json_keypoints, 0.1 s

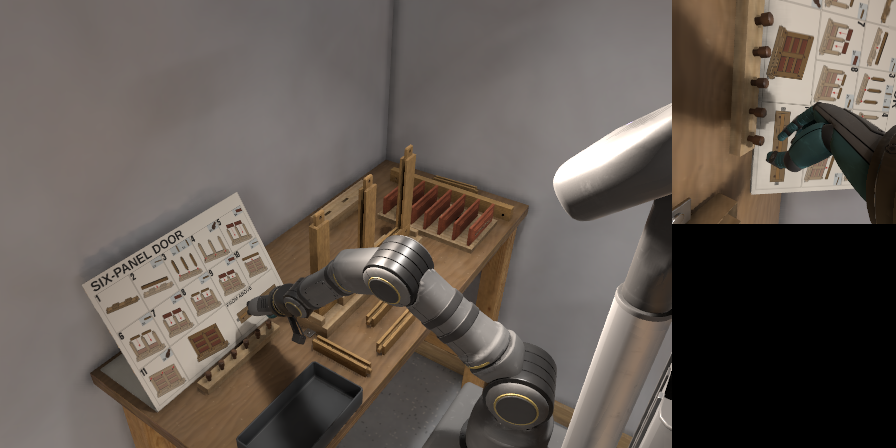R 643 -45 62, 33 -55 -77, 87 50 1, 11, tips 13 23 105, 13 56 106, 5 36 62. Base. Camera -64 662 979, 48 -67 -56, -81 -58 0
{"arm": {"points": [604.4, 20.9, 154.3, 630.0, -53.1, 62.0, 656.9, -37.6, 62.3], "thumb": [12.8, 22.7, 104.6], "index": [12.9, 56.4, 105.5], "middle": [5.4, 36.4, 62.4]}, "base": [0.0, 0.0, 0.000]}

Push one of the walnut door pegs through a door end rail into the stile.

{"arm": {"points": [601.3, 25.3, 142.8, 626.2, -49.2, 50.8, 653.1, -33.7, 50.8], "thumb": [13.0, 22.8, 104.6], "index": [12.8, 56.5, 105.5], "middle": [5.4, 36.5, 62.5]}, "base": [-0.1, 0.2, 0.000]}
